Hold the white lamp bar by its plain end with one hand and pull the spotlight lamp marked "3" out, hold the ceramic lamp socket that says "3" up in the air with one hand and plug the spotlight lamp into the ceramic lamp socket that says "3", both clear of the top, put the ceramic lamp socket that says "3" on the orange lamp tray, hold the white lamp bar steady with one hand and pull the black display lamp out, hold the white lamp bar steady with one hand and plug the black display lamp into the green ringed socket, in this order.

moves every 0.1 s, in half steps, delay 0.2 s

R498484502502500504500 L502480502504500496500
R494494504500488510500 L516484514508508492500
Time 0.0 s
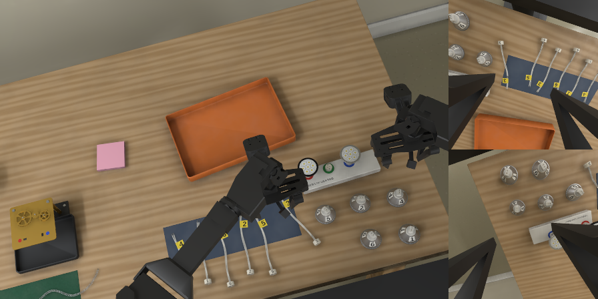C563 R557804390502600499403501477066 L486804365499600498402498478066

R490512508494468516500 L538492530514522486500
R486532512488442528500 L568500557524540478500
R484548516482420538500 L591508577532554474500
R480560520482408548500 L607512589538562470500
R478566524488402556500 L613516595542566470500
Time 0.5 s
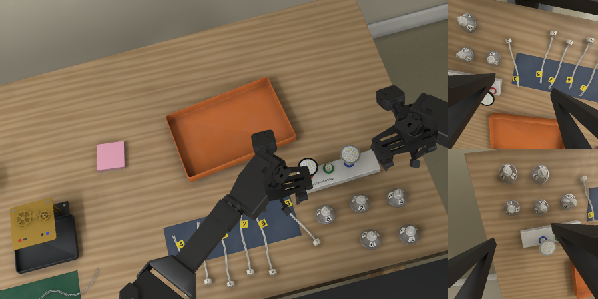C563 R555808391492599492414489451066 L493806372506600506400506495066

R478570532497404562500 L615520597546568472500
R482572538507408570500 L613526597550566474500
R488576550519414574500 L611528595556564476500
R495582562531422576500 L609530593560564479500
R501586570541434572500 L603530591564562481500
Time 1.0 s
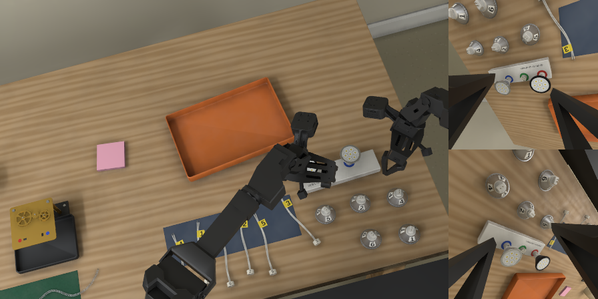C563 R551824397465590474478465409066 L513816391528593525412515544066

R507586574547446566500 L597528587564558485500
R509574568544460554500 L581520577558546487500
R510556554534474542500 L561508567548534488500
R506534538522486528500 L542492550534520490500
R502514520512494516500
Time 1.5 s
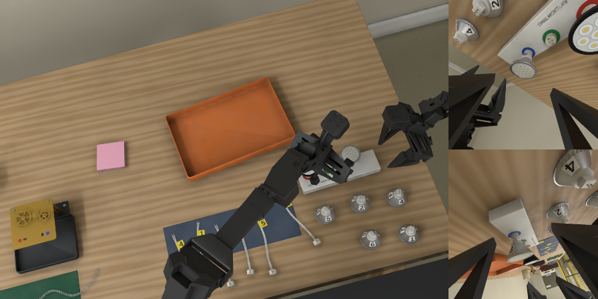C563 R553841409439576478528495404066 L529827406547577543436497577066

L512470522512504492500
hold
R498492504
hold
R486496502502500504500 L512476512508500492500
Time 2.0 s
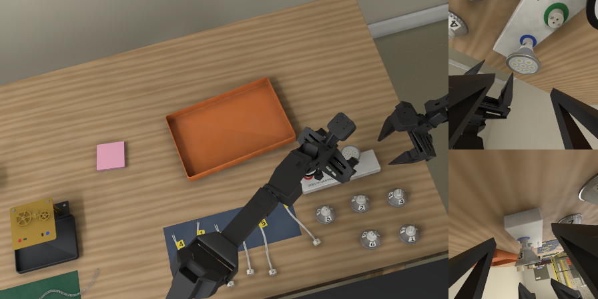C563 R553843411435573479531501405066 L531829409551574545440493580066

R464502498504498504500 L526492508508502490500
R448512494 L536506508510502488500
R434520491504496506500 L542516508510502488500
R436520491 L542512508
R448518498 L536506508
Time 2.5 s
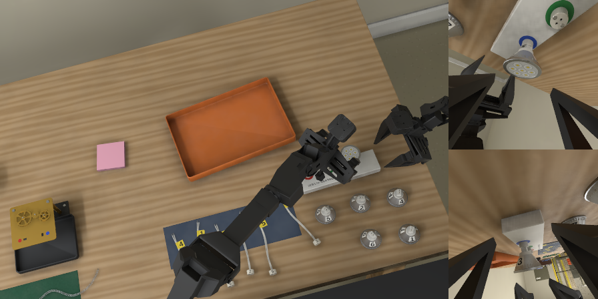C563 R549847410435573478532501405066 L534833410553571546440493580066

R462508502 L526492508508502492500
hold
L514470508
hold
hold
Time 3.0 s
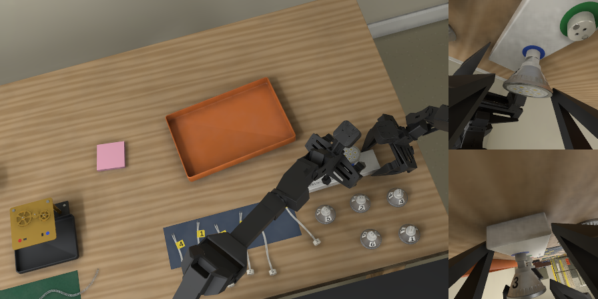C563 R543852408435572478533500405066 L537839410554570547440493580066

R488482510504500504460 L512464506506500494460
R488482510504500504460 L512464506506500494460
R488484510504500504460 L512464506506500494460
R490484510504500504490 L512464504506500494490
R490484510504500504490 L512464504506500494490
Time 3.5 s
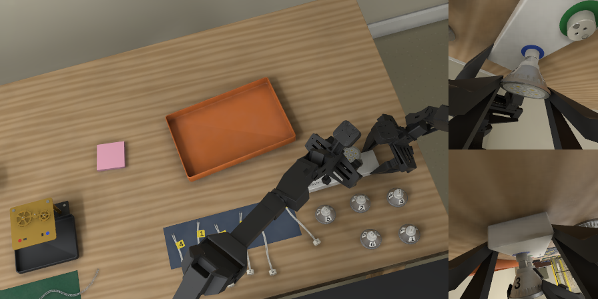C563 R543852408435572478532501405056 L537839410554570547440493580048

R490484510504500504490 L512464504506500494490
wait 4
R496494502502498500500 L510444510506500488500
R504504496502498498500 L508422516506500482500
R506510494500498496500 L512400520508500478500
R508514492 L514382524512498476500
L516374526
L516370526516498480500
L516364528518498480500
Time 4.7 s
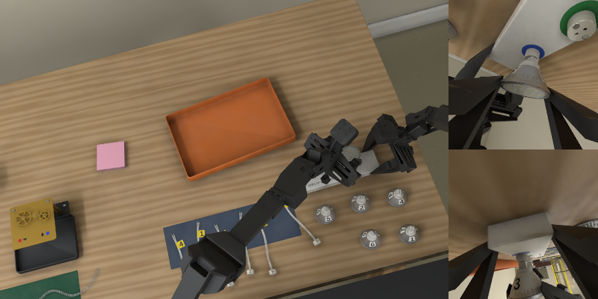C563 R543852408435572478533501405056 L537839411557569545440497580048

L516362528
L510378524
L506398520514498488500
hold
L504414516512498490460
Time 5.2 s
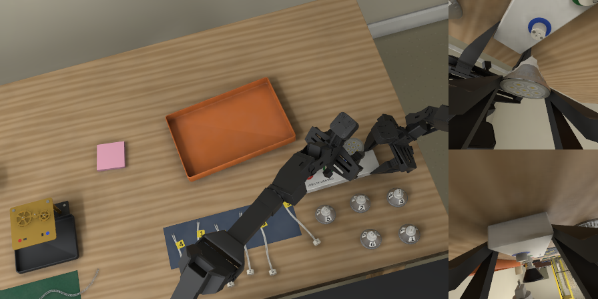C563 R543852408435572478532501405056 L539831412559565547440497580050

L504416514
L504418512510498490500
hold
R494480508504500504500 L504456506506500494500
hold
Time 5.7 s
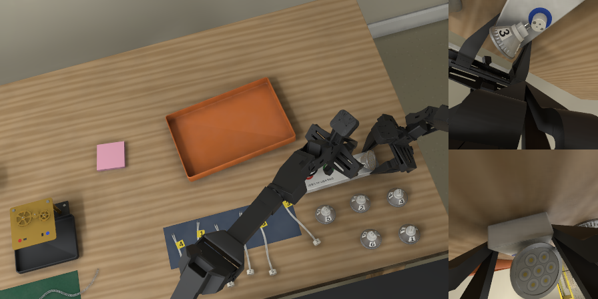C563 R543852408435572478532501405056 L539830413559565548439497579000

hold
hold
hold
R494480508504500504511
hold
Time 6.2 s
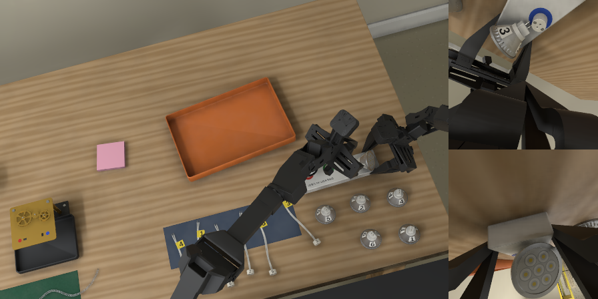C563 R543852408434572478532501405056 L539830413560565548439497580000

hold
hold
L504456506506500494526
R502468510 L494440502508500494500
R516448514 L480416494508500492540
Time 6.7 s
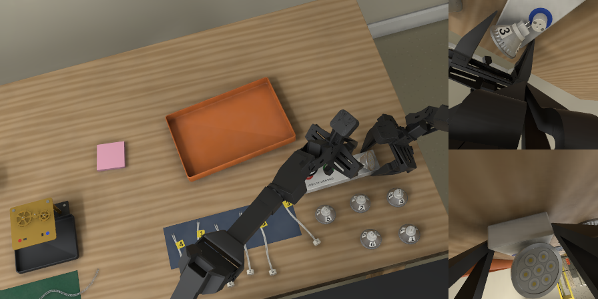C563 R543852408434572478532501405066 L539830413560565548439497580004

R532422516504502504500 L462392476510498496536
R544396520 L448370454512494502523
R530388514500500490500 L439388433512488518500
R498394502492490468500 L435424413512482536500
R464410494493488440500 L437444405522478548500
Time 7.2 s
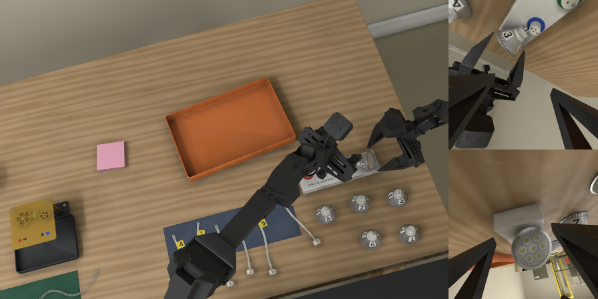C563 R549843409435573477532498405066 L531822407555567550437494577066

R440424489499492418500 L437438409536474552500
R434446491511506404491 L437410423554474546500
R440460501527526400500 L441376439570474535500
R450462516545542406486 L452352452580482521500
R460466522555550420500 L470344458580490507500
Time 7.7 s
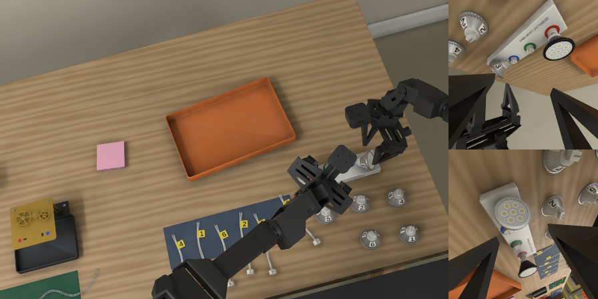C563 R541833407481595474521478405057 L517817390520569570430460559066

R474472522553546440500 L484354464572498499500
R490482522540530468500 L492376472558500497500
R502488520524516488500 L496402480542502496500
L498428488528502496500
L498446492516502494500
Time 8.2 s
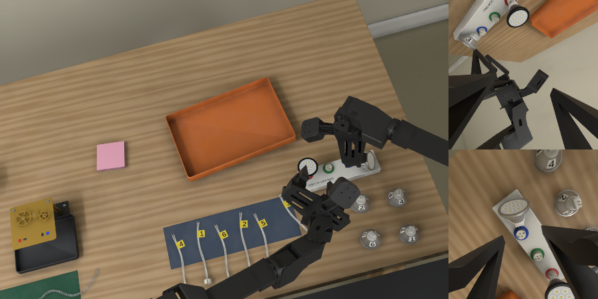C563 R537832409518598502491503400045 L514798383513535593429438534066

hold
hold
R502502506502502502500
R504522506
R506540506502502500500
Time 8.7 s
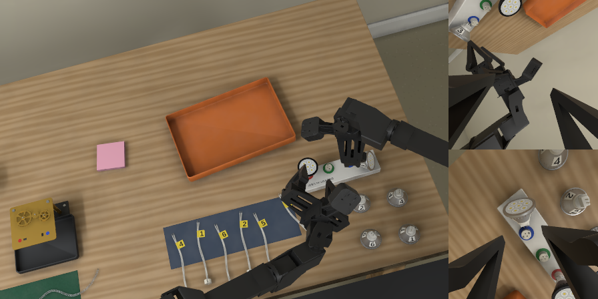C563 R537832410518598503490505401045 L513796383513531594430436531066

R506552506500502498500
R506548506
R506540506
R504528506
R504518506
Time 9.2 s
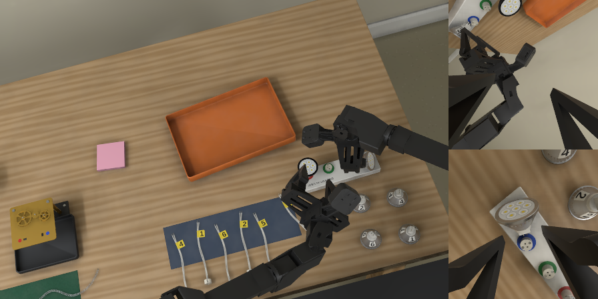C563 R538843410520598502490504401045 L513796383513531594430436531066

R502508506
hold
hold
hold
R500490506502502502460
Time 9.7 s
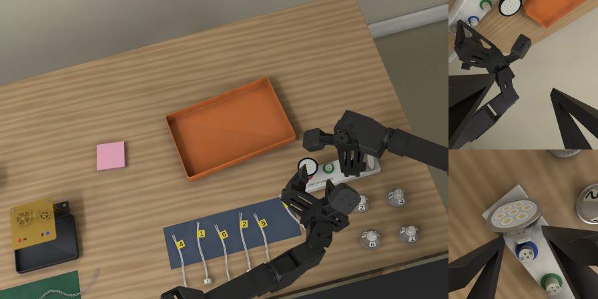C563 R538847410520598502490504401045 L513796383513531594430436531066

R500490506502502502460
R500490506502502502471
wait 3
R492444510504504506500
R484408510502508512500
R480398502490532518500
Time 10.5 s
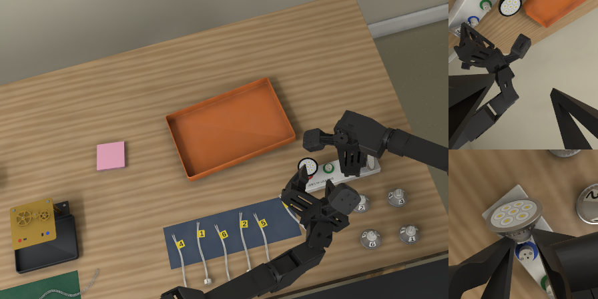C563 R538847410520598502490504401021 L513796383513531594430436531066

R476408492476560524500 L504462498
R476422486460586530500 L524464504
R474436486450598532500 L548466512504500494500
R470438490442602529500 L576466521504500494500
R466432494436602527500 L594468523504500494500
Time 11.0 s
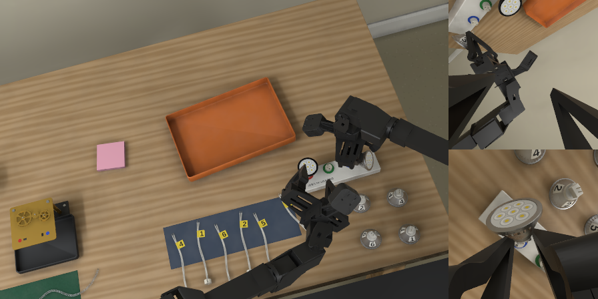C563 R535837407509598481458487410021 L514795383513530594429436531066

R466420496430600523500 L602464523504500490500
R466406502424594521500 L600462527
R472388510424588519500 L580472539502498490500
R478376516426578519500 L554482552
R484384520438562517500 L528492554
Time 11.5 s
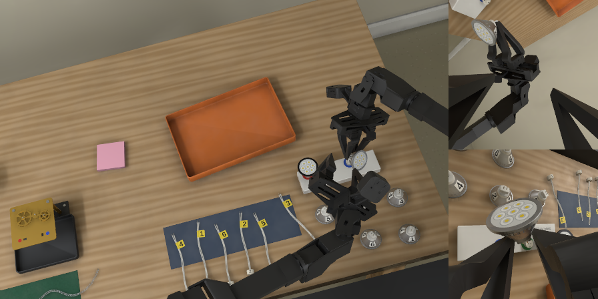C563 R530826405470579446417450473021 L531794389514530594428437530066

R488392518456546518500 L506492552504498494500
R490410512476528516500 L496486540
hold
hold
hold
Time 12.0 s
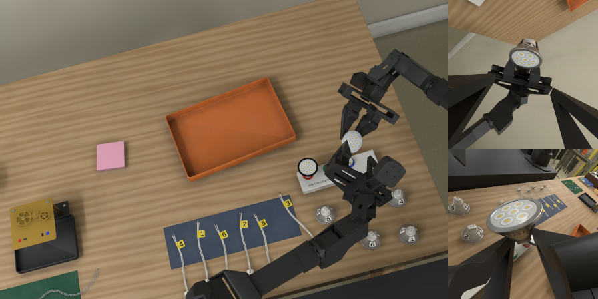C563 R528814408444554437420446524021 L536797397513531594427438530066

L502478520506504496500
L502488536506506498500
L498496550506506498500
L489498558506504500500
L490494552
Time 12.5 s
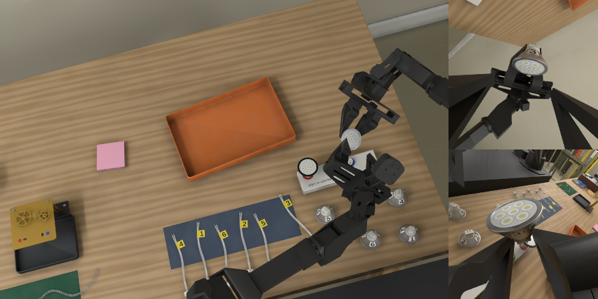C563 R527814408443553436420445526021 L537799399515530594428438531066

L494488540
L498480526
L502472514
hold
hold
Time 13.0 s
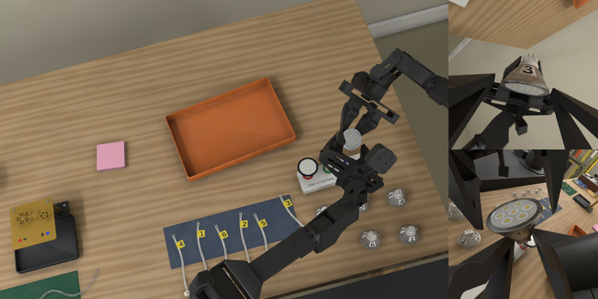C563 R527814408443553436420445526021 L535804406515530594430437532066

hold
L500466506506502494460
L500466506504502494460
L500468506504500494460
L500468504504500496490
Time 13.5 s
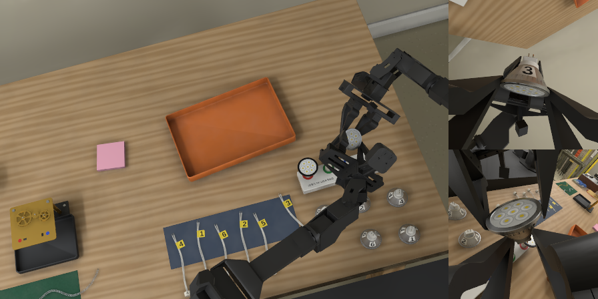C563 R527814408443553437420446526021 L535804407516530594430437532049

L500468504504500496490
L500468504504500496490
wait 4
R498452498506502506516
hold
hold
hold
R502458512504500506496 L496456488
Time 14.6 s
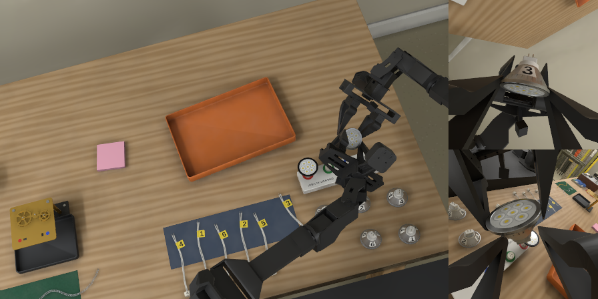C563 R527813409443553437420446526037 L535804407516530594430437532049

R512462534 L488434464506500494500
R526460552506500502500 L462420448504500494500
R539462562512500494500 L426412449502498496500
R528466536520494486500 L392414461498498498500
R486472482530488480500 L366430477496494502500
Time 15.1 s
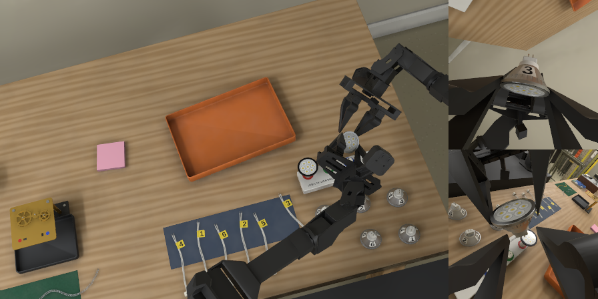C563 R529811412444553437420446526033 L532803403515531594430436533049

R447486430536482478500 L350446487492492504500
R421504393538476474500 L346454485492492504500
R415502379542474474500 L352462475492492504500
R427504381546472476500 L356468465492494504500
R441504389550472478500 L360478455492494504500
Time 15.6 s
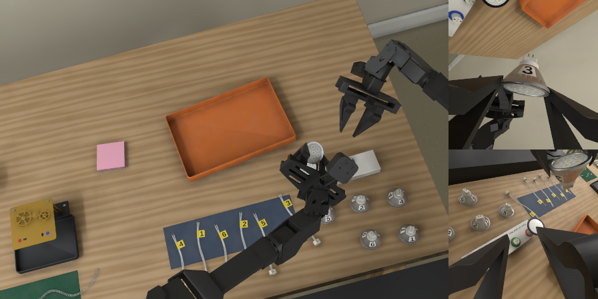C563 R525815407460572443410458509033 L507799397510539592432435535049

R449504396554472480500 L360486449492494504500
R451500394558468483500 L362492443492494504500
R451496390562462487500 L367498439492494504500
R451492386564458489500 L375502439492494504500
R453490384568454493500 L381504441492494502500
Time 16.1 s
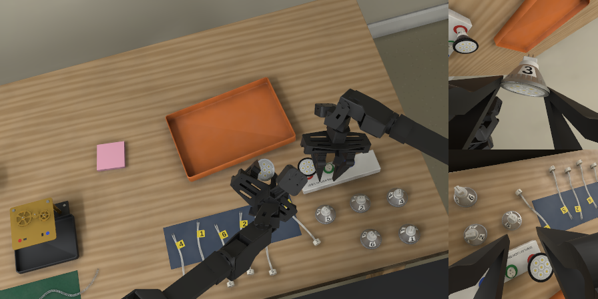C563 R515824385486592464405477479033 L480801388504547588434435538049

R459506396562456495500 L394504449494494502500
R469536418550464496500 L416500459496496500500
R480554448534478498500 L442494471498498500500
R490554480518490500500 L468488484
R496542498
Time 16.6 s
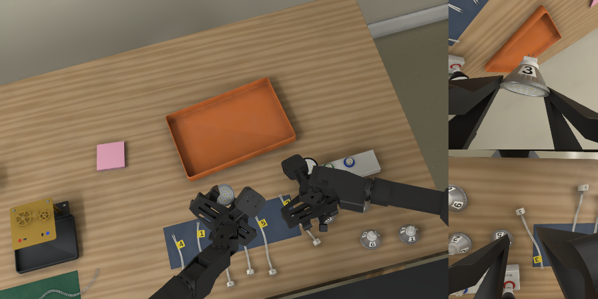C563 R507833363500600499415500447033 L460805377499553585435435540049

R498522506
hold
L496482502
hold
R498500506502500502500
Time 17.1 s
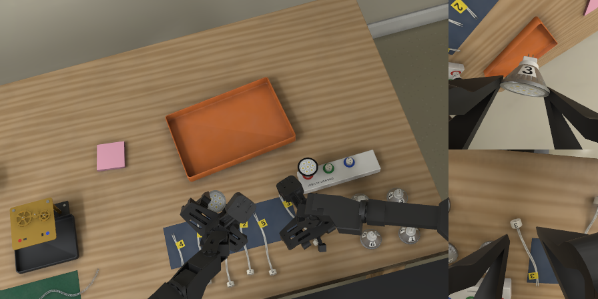C563 R507841361501600504417503444033 L457805375499554584435436541049

R502518510502498502500
R506534514502496502500
R508542516
R508540518
R504532514
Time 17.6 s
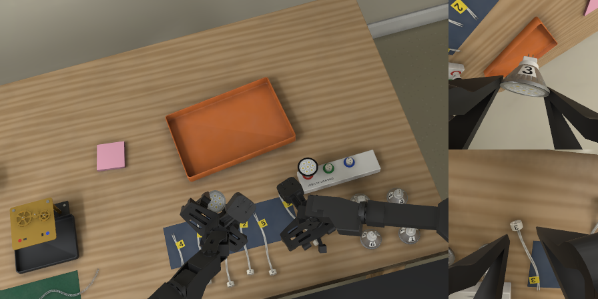C563 R508845362502600505418504443033 L457806375499555584435436541049

R502520510
hold
R498498504
R496492504
hold
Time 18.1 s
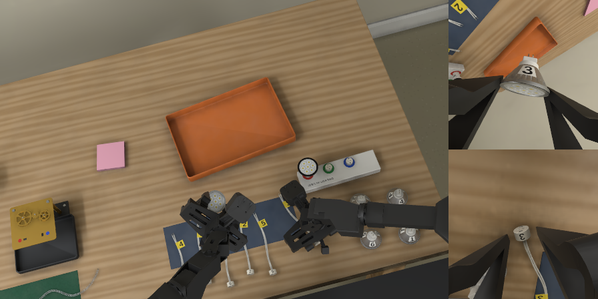C563 R509852363502600505418504443033 L457806375499555584435436541049

R496488504500498502467
hold
hold
hold
hold
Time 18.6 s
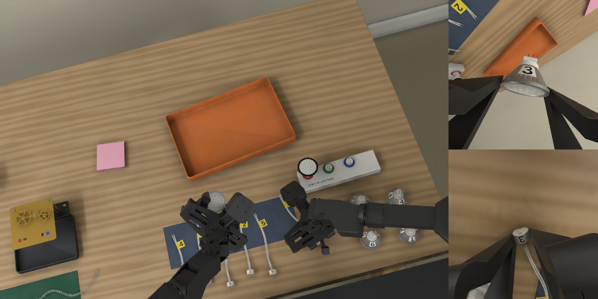C563 R509853363502600505418504443017 L457806375499555584435436541049

hold
R496444502502500506500
R500404500502500510500 L502480504
R502360498502502512500 L526472510506502496500
R502328500500504516500 L556462518508506496500
R522338506484510512500 L594448531510510494500
R546360518462520508500 L622440537512514492500
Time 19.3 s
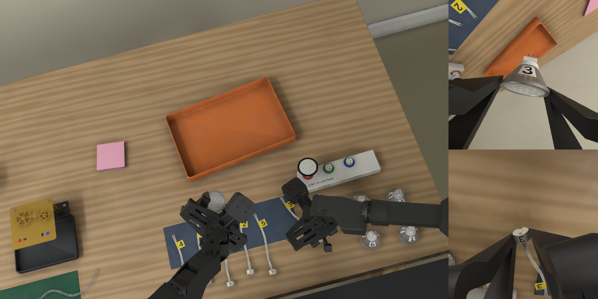C563 R511842363501600504418504443017 L459805376499554584435436541049

R564384541436534507500 L634436539514514490500
R577402561416546511500 L640438539514514490500
R577410571404552519500 L644440535514514490500
R569408575402554529500 L644442529512514488500
R555404574406554539500 L644442523512514488500
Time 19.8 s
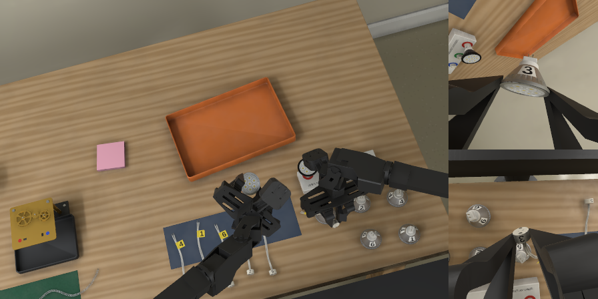C563 R523826368497593463408483465017 L482797383508549587436436542049

R547404576414552545500 L644442515512514488500
R541418578426550547500 L644444509512514488500
R537434576436546545500 L644446501512514486500
R529446564452538540500 L646448489512516486500
R522458550464528532500 L646450479510516486500
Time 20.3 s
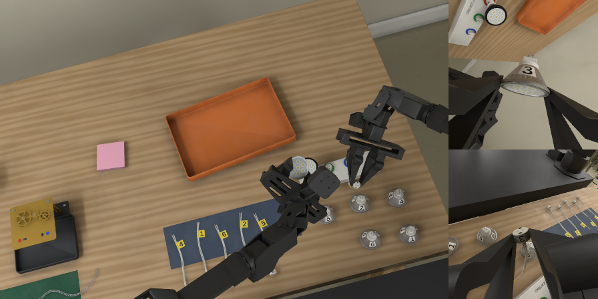C563 R533816384458553426412456518017 L509791387519543588436437544049

R510470530478516520500 L646454471510516486500
L644458467510516484500
L640464467510514484500
L628474473508514486500
L584500499
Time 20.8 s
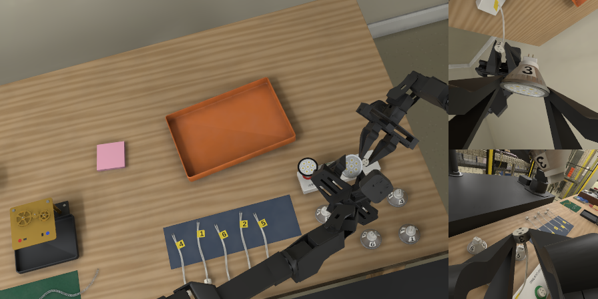C563 R536812391443535425421450536017 L537788382531537588437439548049

R500488500 L536526524
L500534542504502494500
L484524546504500496500
L482512536
hold
